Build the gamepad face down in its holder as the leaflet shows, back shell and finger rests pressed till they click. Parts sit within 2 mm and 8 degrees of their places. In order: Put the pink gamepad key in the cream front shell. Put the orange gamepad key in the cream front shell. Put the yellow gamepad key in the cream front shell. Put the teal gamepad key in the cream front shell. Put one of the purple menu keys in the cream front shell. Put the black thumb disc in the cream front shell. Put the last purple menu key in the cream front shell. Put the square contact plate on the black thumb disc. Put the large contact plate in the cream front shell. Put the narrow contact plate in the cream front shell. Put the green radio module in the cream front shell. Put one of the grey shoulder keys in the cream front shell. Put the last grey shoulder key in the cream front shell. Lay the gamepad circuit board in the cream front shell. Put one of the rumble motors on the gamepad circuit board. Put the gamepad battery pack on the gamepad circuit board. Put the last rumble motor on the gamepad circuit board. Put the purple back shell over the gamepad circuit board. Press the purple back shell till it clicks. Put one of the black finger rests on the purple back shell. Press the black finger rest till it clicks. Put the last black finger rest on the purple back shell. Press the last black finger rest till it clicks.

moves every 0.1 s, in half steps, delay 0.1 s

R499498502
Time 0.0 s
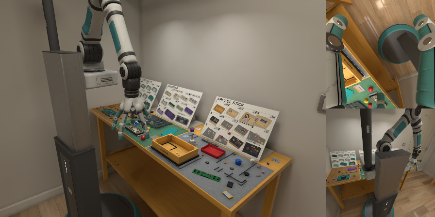C517 R464583447500600500429500570158t500410647i585472647m553573647r447573647l415472647e429436492

Ri502499499l498499499
Ri510497495l490497495
Ri519494489l481494489
Ri518494489l482494489
Ri516495489l484495489
Ri512496491l488496491
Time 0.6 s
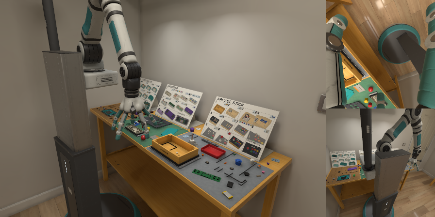C517 R464583447500600500429500570158t500410647i603466637m553573647r447573647l397466637e429436492

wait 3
Rt500504500m498497500r502497500
Rt500507500m496494500r504494500
Rt500510500m494492500r506492500
Rt500510500m494492500r506492500
Rt500509500m494492500r506492500
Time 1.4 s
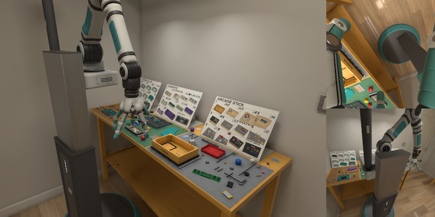C517 R464583447500600500429500570149t500417647i613463629m549567647r451567647l387463629e429436492

Rt500507500m494491500r506491500
Rt500505500m494491500r506491500
Rt500505500m494491500r506491500
Rt500506500m493491500r507491500
Rt500507500m493491500r507491500
